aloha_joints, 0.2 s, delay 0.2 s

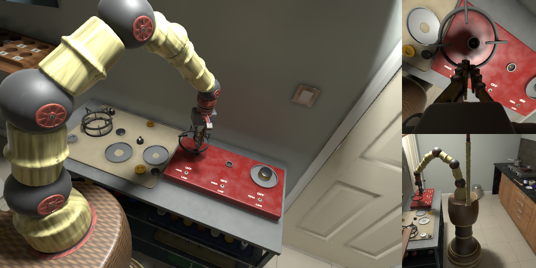R joints 27 16 33 88 1 43 -59, 545 -261 194, 0 1 -100, 52 -85 -1, 4. Torso joints 304. Base. Camera -166 -377 912, 72 11 -68, 28 -95 14
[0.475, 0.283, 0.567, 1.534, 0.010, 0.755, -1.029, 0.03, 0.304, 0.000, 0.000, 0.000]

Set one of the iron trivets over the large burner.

[0.624, 0.398, 0.517, 1.396, 0.000, 0.819, -1.249, 0.00, 0.304, 0.000, 0.000, 0.000]
